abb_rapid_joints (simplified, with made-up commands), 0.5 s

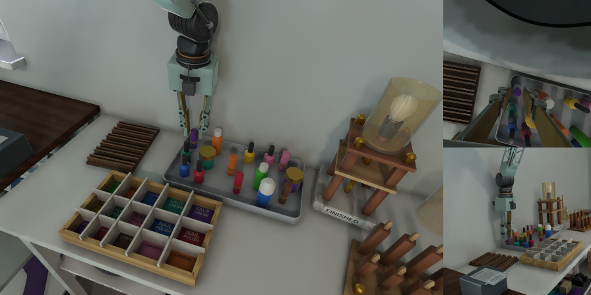R joints -15 53 85 3 39 -30, 913 249 83, 5 5 -100, 68 -73 0, 35. Torso joints 76. Base. Camera 556 -288 589, 50 55 -67, 79 -61 9
MoveAbsJ [-15.0,53.1,84.7,3.1,38.6,-30.2], v10, fine, tool0;
g_MoveTo 35.0;
Set_torso [76.3];
Set_base [0.0,0.0,0.0];

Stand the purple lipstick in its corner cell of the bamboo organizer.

MoveAbsJ [-15.0,52.7,84.8,3.1,38.9,-30.2], v10, fine, tool0;
g_MoveTo 14.0;
Set_base [0.1,-0.1,0.0];
